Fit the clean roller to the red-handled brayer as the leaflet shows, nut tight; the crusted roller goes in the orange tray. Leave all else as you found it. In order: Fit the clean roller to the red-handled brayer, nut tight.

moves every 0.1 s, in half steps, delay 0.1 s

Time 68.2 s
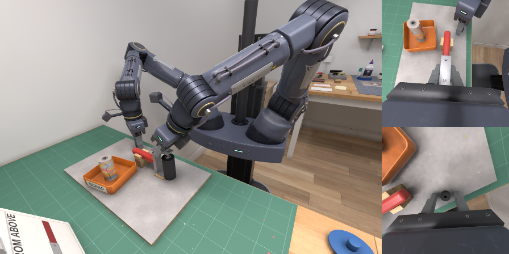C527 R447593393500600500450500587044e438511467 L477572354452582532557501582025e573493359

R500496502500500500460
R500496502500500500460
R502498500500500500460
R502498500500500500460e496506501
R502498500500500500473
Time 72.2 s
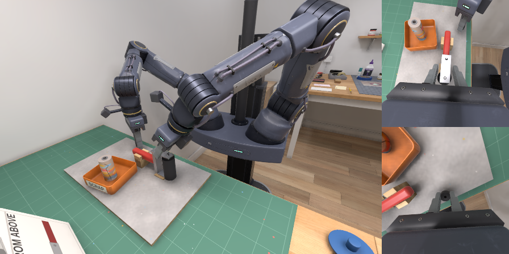C527 R448586391500600500448500585022e440509467 L479568351453582532556500583037e575492360

R538454457500472500500 L510492438504484512500
R544458448500464500500 L502524427507476515500
R551458443500462500500e494514438 L501542417509474515500
R552460445500464500500 L500548415507476515500
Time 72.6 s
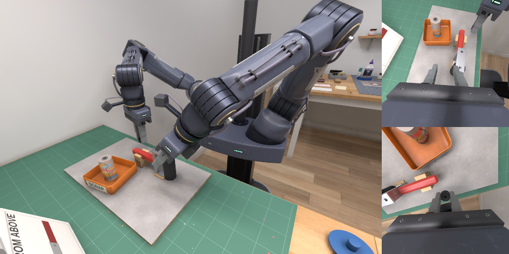C527 R457577381500600500429500571022e440509456 L480571336441576528543501590044e578496354

R551460443500464500500 L502552411507474515500
R551458443500464500500 L501546419506476513500
R553458443500462500500 L501538435504480512500
R551458443500462500500 L501528455502484510500
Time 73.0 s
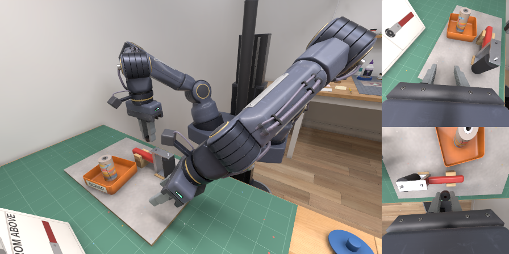C527 R468568368500600501413500549022e442510442 L480581319430569520528500596044e580506345

R551458443498462500500 L502522475
R550460445498464500500e525512427 L500520488
R550460445500464500500 L499522492
R541468455500470500500 L501524496
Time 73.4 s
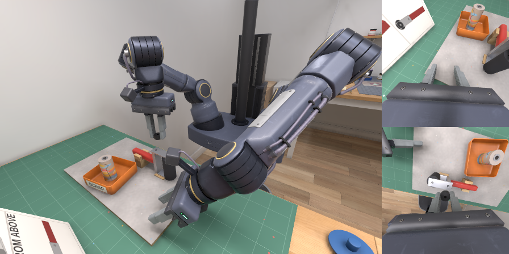C527 R478559356500600501403500523022e447512426 L479586314428567518524500597044e580510342

R531476467498476500500 L502522500
R519490481498486500500 L502522502
R511506492 L500522502
R504512497 L500514502
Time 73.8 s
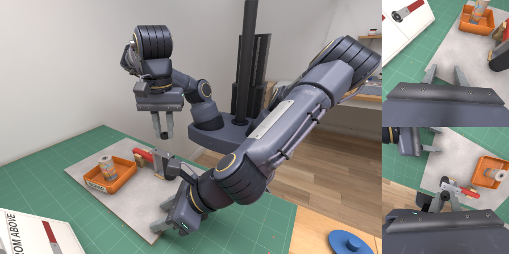C527 R483557350500600500401500511022e451512420 L480591314428567518524500597044e579513340

L501506504500500500500
hold
hold
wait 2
R502508502
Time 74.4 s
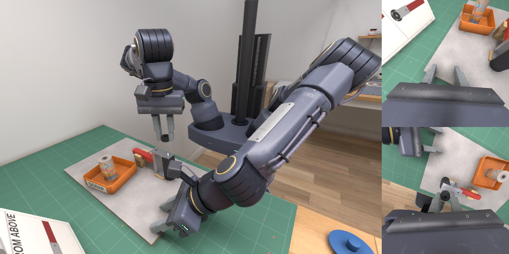C527 R483558350500600500401500512022e450513420 L479591314427566518524500597044e579513340

R502522502
R500536502
R500544502
R500538502e489522494
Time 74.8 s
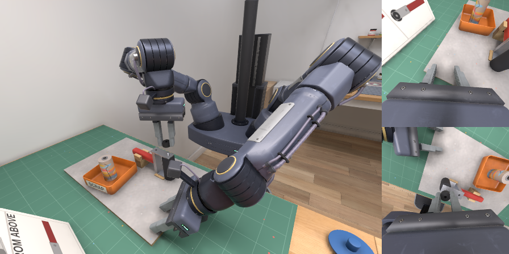C527 R483565350500600500401500512022e449515420 L479591314427566518524500597044e579513340

R500524502
R500516500
R500514502
R500508502
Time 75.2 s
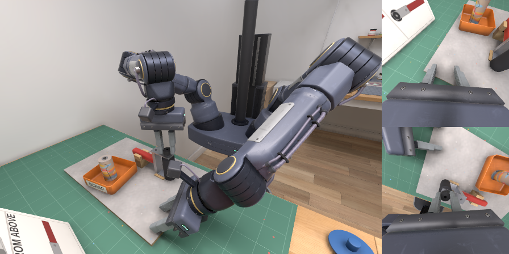C527 R483570350500600500401500512022e447518420 L479591314427566518524500597044e579513340

hold
hold
R500500502500548500500
R500500502500598500500
R500500502500618500500e511478506
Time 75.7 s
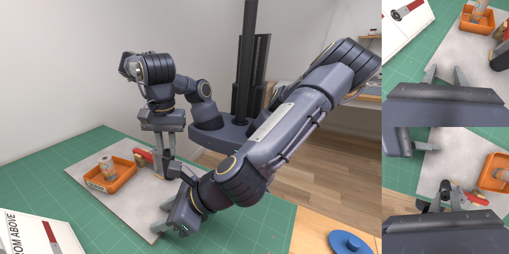C527 R483570350500600500406500535022e449515420 L479591314427566518524500597044e579513340

R500500502500616500500
R500500502500616500500
R502500502500620500500e515476504
R502500502500620500500
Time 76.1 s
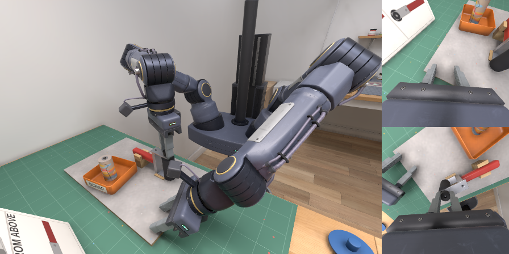C527 R483570350500600500477500597022e452510422 L480591314427566518524500597044e579513340

R502500502500620500500
R502500502500618500500e517478503
R500500502500618500500
R500500502500618500500
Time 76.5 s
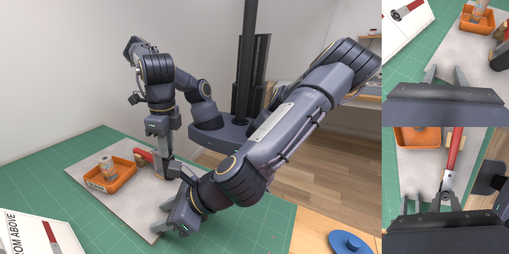C527 R483570350500600500552500585022e456504423 L479591314427566518524500597044e579513340

R500500502500618500500e521480503
R500500502500618500500
R500500500500620500500
R502500500500618500500e520482499
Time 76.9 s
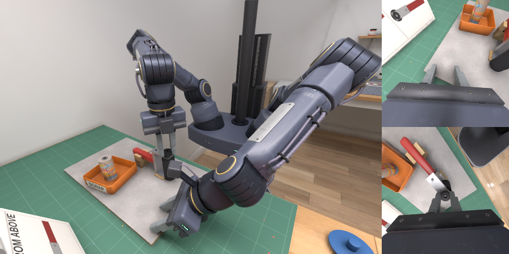C527 R483570350500600500599500514022e461499424 L480591314427566518524500597044e579513340

R502500502500620500500
R500500502500620500500
R500500502500620500500
R500500502500618500500e520488499
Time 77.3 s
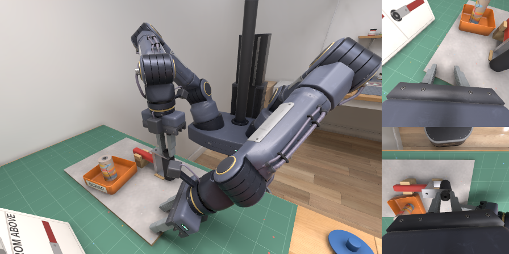C527 R483570350500600500573500432022e466494425 L479591314427566518524500597044e579513340

R500500502500620500500
R500502502500618500500
R500502502500618500500
R500502502500616500500e520488499
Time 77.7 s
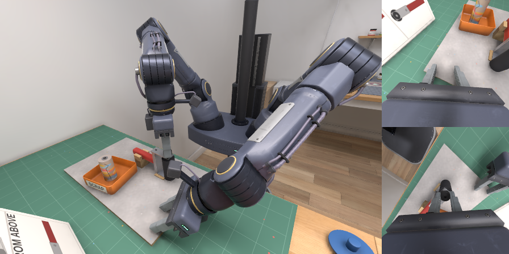C527 R483570350500600500495500400022e471491425 L480591314427566518524500597044e579513340

R500502502500612500511
R500500502500568500500
R500500502500524500500
R500500502
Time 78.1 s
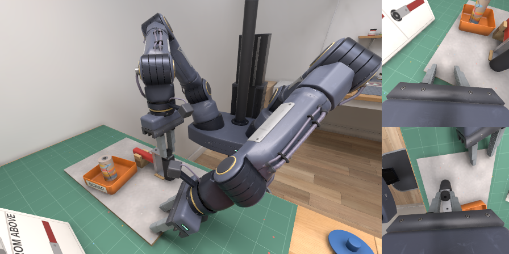C527 R483571350500600500436500424033e474490425 L480591314427566518524500597044e579513340

R500500502500492500500
R500498502500450500500
R500498502500406500500
R500498500500384500500e471518499
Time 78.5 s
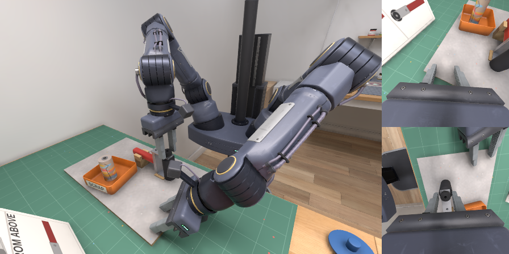C527 R483571350500600500457500410033e472491425 L480591314427566518524500597044e579513340

R502500500500384500500
R500500502500380500500
R500498502500380500500
R500498502500382500500e473522496
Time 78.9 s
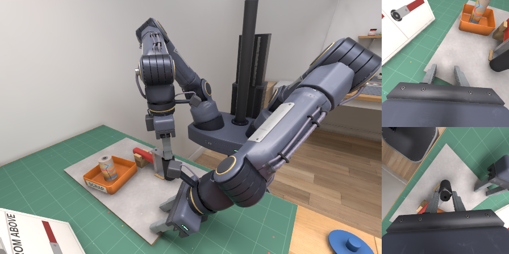C527 R483571350500600500541500409033e467494425 L479591314427566518524500597044e579513340

R500498502500382500500
R500500502500382500500
R502498502500380500500
R502498502500382500500e475524494
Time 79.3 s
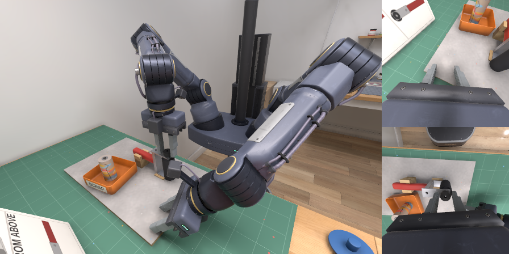C527 R483570350500600500596500474033e462498424 L479591314427566518524500597044e579513340

R500498500500382500500
R498500502500380500500
R500500502500380500500e479526493
R502500502500384500500
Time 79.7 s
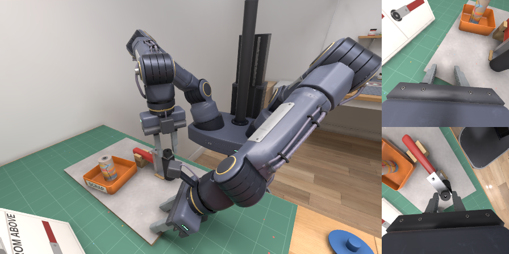C527 R483570350500600500581500559033e456503423 L479591314427566518524500597044e579513340

R500498500500384500500
R500498502500380500500e478530491
R500500502498382500500
R500500502498380500500
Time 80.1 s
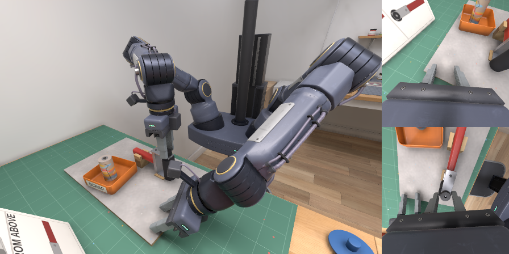C527 R483570350500600500506500600033e452509422 L480591314427566518524500597044e579513340

R502498502500384502500e484528490
R502498502500382502500
R500500502500382500500
R500498502500382500500e486530490
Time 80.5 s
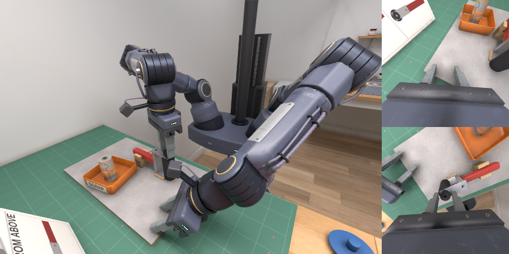C527 R483570350500600500420500559033e449514421 L479591314427566518524500597044e579513340

R500500500500392500467
R500500500500432500500
R500498502500474500500
hold
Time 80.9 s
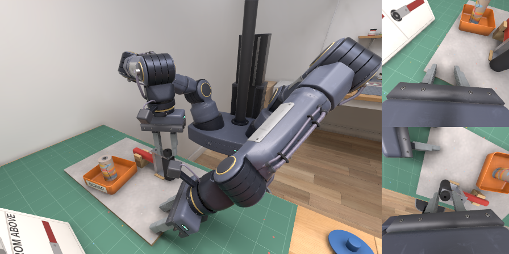C527 R483570350500600500401500512032e447518419 L479591314427566518524500597044e579513340

hold
hold
R500498502500508500500
R502498502500550500500
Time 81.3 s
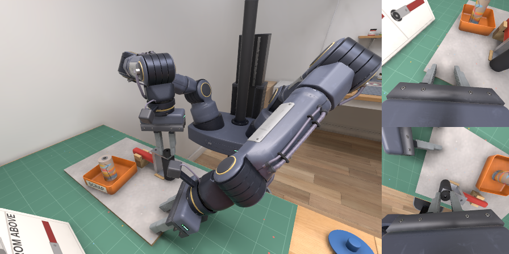C527 R483570350500600500401500512023e447518419 L479591314427566518524500597044e579513340

R502500502500594500500e509484503
R502500502500614500500
R500498502500618500500
R500498502500620500500e513476506
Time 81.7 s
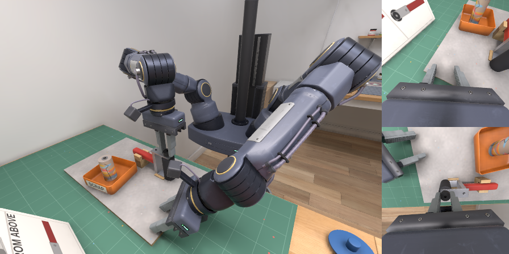C527 R483570350500600500430500571023e450512421 L479591314427566518524500597044e579513340

R500498500500618500500
R502500500500618500500
R502498502500620500500e517476505
R500498502500620500500
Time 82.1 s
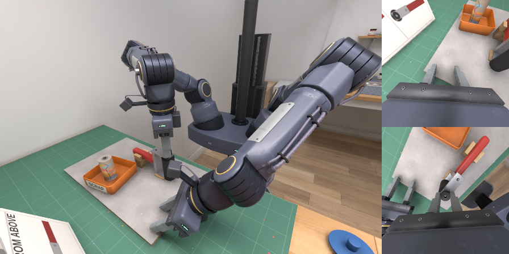C527 R483570350500600500510500599023e453507422 L479591314427566518524500597044e579513340

R500500502500620500500
R500500502500618500500e519480503
R500500502500620500500
R500500502500620500500
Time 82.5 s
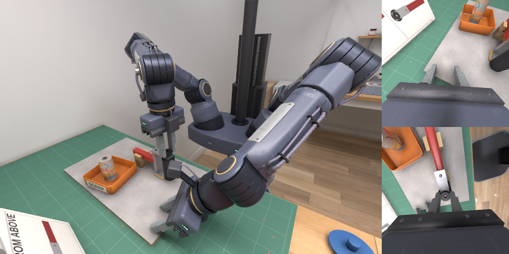C527 R483570350500600500583500555023e458502424 L480591314427566518524500597044e579513340

R500498502500620500500e520480501
R500500502500618500500
R500500502500618500500
R500500502500616500500
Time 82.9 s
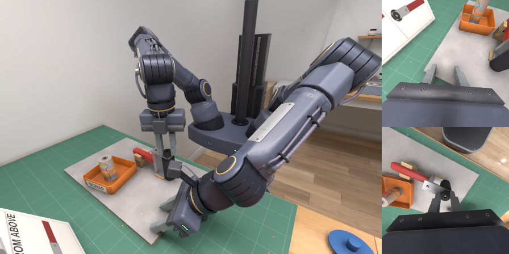C527 R483570350500600500592500460023e463497424 L480591314427566518524500597044e579513340

R500500502500620500500e522486498
R500500502500620500500
R500500502500620500500
R500500502500620500500
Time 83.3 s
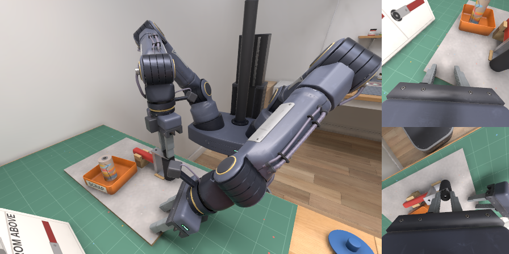C527 R483570350500600500537500407023e468493425 L479591314427566518524500597044e579513340

R500500502500616500500e520488497
R500500502500618500500
R500500502500610500510
R500500502500568500500
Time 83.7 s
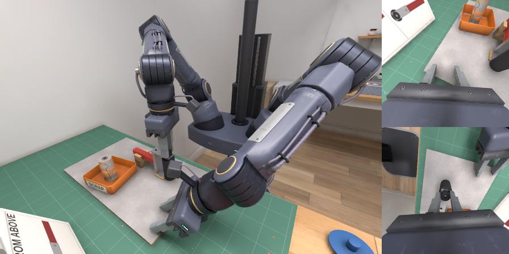C527 R483570350500600500452500412023e473490425 L479591314427566518524500597044e579513340

hold
hold
hold
hold
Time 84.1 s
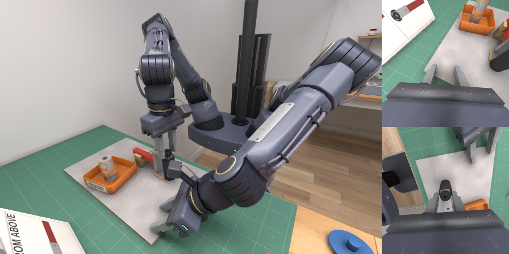C527 R483571350500600500435500424033e474489425 L479591314427566518524500597044e579513340

hold
hold
R500498502500452500500
R500498502500402500500e475516498
R500498502500382500500
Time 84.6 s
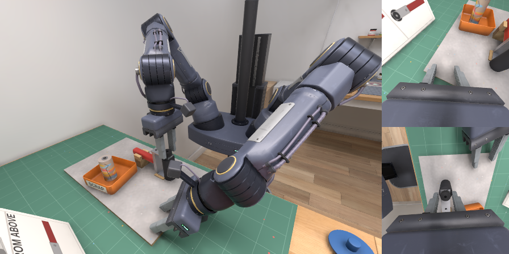C527 R483570350500600500467500406033e472491425 L480591314427566518524500597044e579513340

R500498500500384500500
R502500502500380500500
R500500502500382500500e471520497
R500500502500382500500
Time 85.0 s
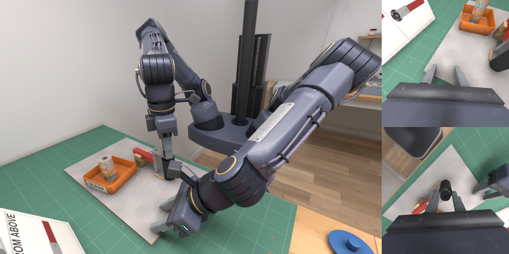C527 R483570350500600500551500414033e466494425 L480591314427566518524500597044e579513340

R500498500500382500500
R502500502500380500500
R500500502500382500500e475524494
R500498502500382500500
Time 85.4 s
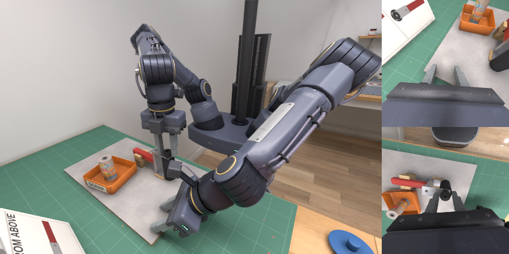C527 R483570350500600500599500486033e461498424 L480591314427566518524500597044e579513340

R500498500500384500500
R500498502500382500500e477526494
R500500502500382500500
R500500502500384500500
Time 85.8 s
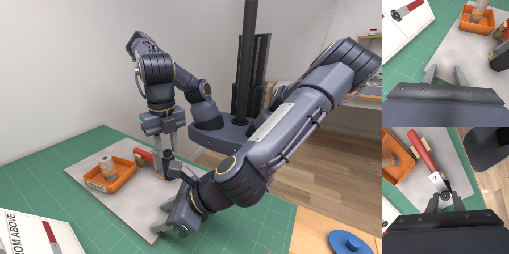C527 R483570350500600500574500567033e456503423 L479591314427566518524500597044e579513340

R502500502500382500500e481528493
R500500502498382500500
R500500502498382500500
R500498502500382502500e482528489
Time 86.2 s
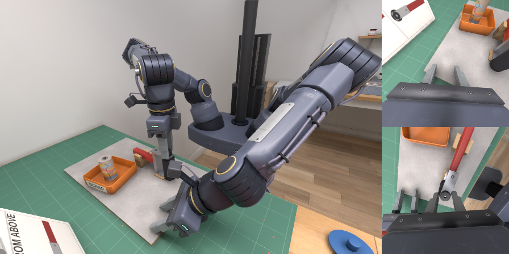C527 R483571350500600500496500600033e452508422 L479591314427566518524500597044e579513340

R502498502500382502500
R500500500500382500500
R500500502500380500500e486532490
R500498500500380500500
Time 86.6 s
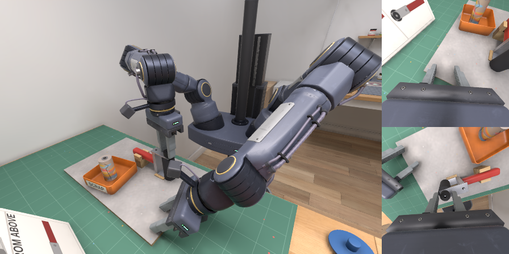C527 R483570350500600500420500560033e449515420 L479591314427566518524500597044e579513340

R500500502500390500467
R502498502500430500500
R502500502500476500500
hold
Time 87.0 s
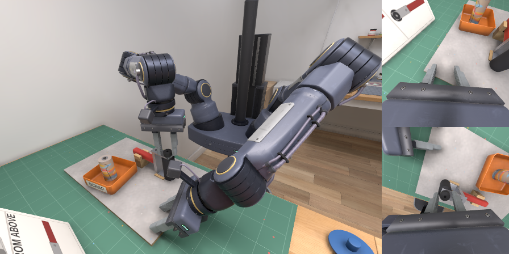C527 R483570350500600500401500511033e448518419 L479591314427566518524500597044e579513340

hold
hold
R500498502500508500500
R500498502500550500500e502496500
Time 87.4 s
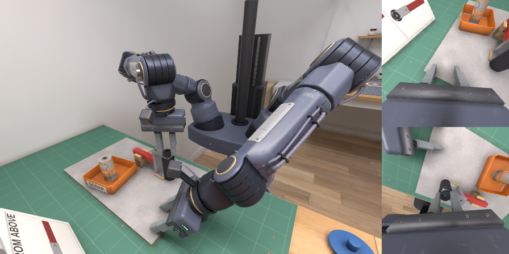C527 R483571350500600500401500513024e448517420 L479591314427566518524500597044e579513340

R500498502500594500500
R500498502500612500500
R500498502500618500500e513476506
R500498502500618500500
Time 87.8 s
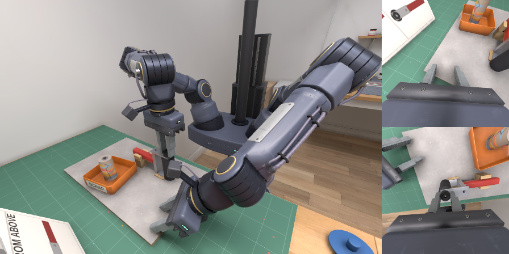C527 R483571350500600500438500578024e450513421 L479591314427566518524500597044e579513340

R500498500500620500500
R502498502500618500500e515478504
R502498502500620500500
R500498502500618500500
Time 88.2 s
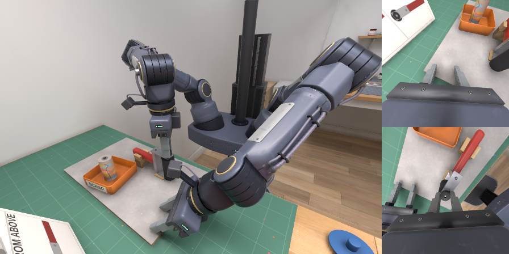C527 R483571350500600500522500598024e453507422 L479591314427566518524500597044e579513340

R500498502500618500500e519478503
R500498502500618500500
R500498502500620500500
R502498502500616500500
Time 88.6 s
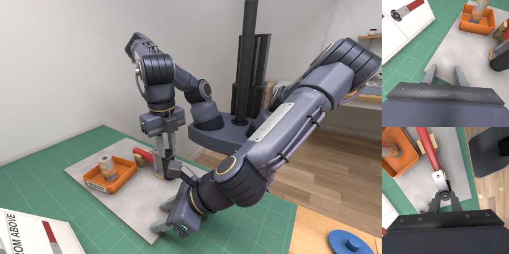C527 R483571350500600500589500545024e458502424 L479591314427566518524500597044e579513340

R502498502500620500500e520482499
R500498500500618500500
R500498500500618500500
R500498502500618500500
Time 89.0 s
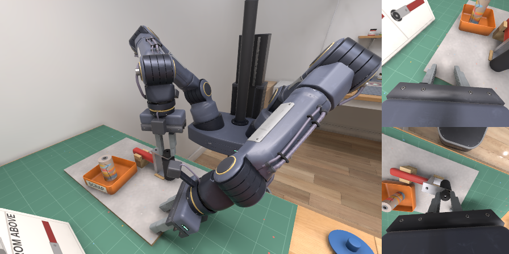C527 R483571350500600500592500460024e463497424 L479591314427566518524500597044e579513340

R500498502500620500500e520484499
R500498502500618500500
R500498502500618500500
R500498502500620500500
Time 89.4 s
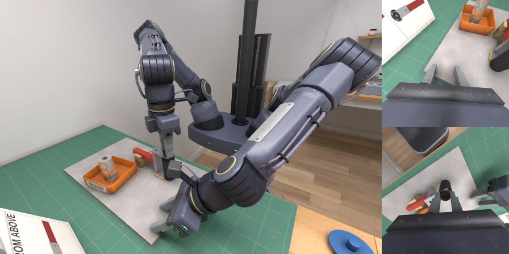C527 R483571350500600500516500401024e468493425 L479591314427566518524500597044e579513340

R500500502500616500500e522490498
R500500502500618500500
R500498502500612500510
R500498502500568500509
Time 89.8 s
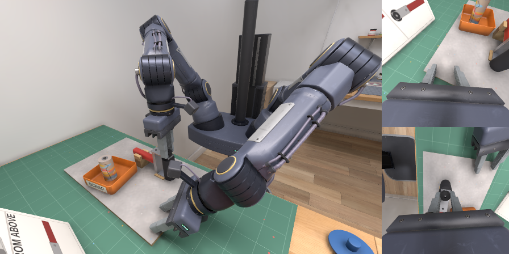C527 R483571350500600500445500417024e473490425 L480591314427566518524500597044e579513340

R500498502500528500500
hold
R500500502500490500500
R502500502500450500500
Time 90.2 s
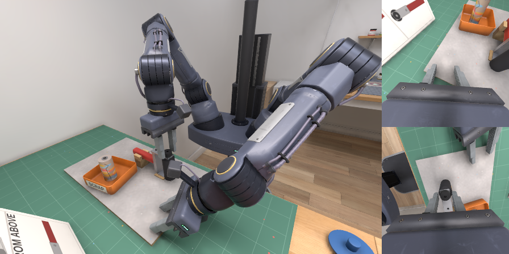C527 R483571350500600500437500422033e474490425 L480591314427566518524500597044e579513340

R500500502500406500500e475514496
R500498502500384500500
R500498500500382500500
R502500502500382500500e473520496
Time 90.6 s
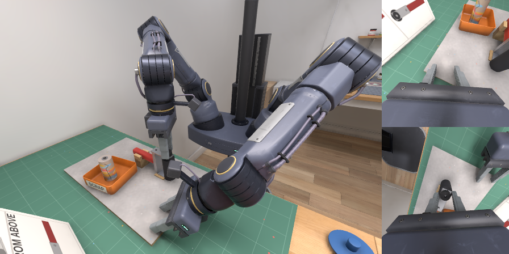C527 R483571350500600500509500400033e469492425 L479591314427566518524500597044e579513340

R500500502500380500500
R500500502500382500500
R500498502500380500500
R500498502500382500500e473524496
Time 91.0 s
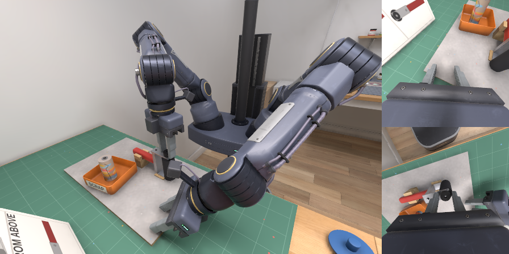C527 R483571350500600500583500445033e464496424 L480591314427566518524500597044e579513340

R500500502500384500500
R500500500500384500500
R502498502500382500500
R502498502500382500500e477526494
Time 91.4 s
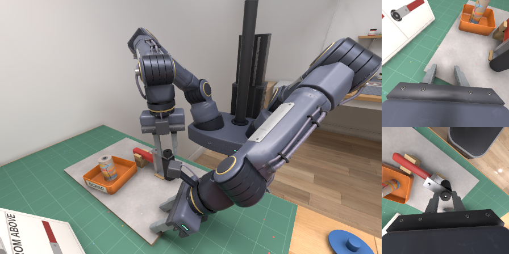C527 R483570350500600500596500529033e459501424 L479591314427566518524500597044e579513340

R500500502500382500500
R500500500500382500500
R500498502500384500500e481526493
R500498502500380500500
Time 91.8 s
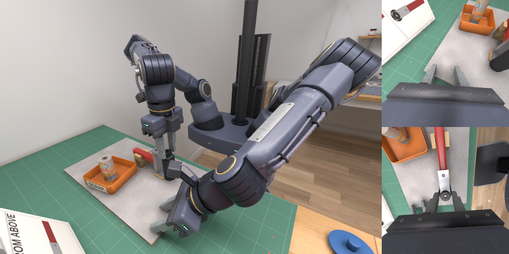C527 R483570350500600500540500592033e454506422 L480591314427566518524500597044e579513340

R500500502500380500500
R500500500498380500500e480530491
R502500502500380500500
R500500502500384500500
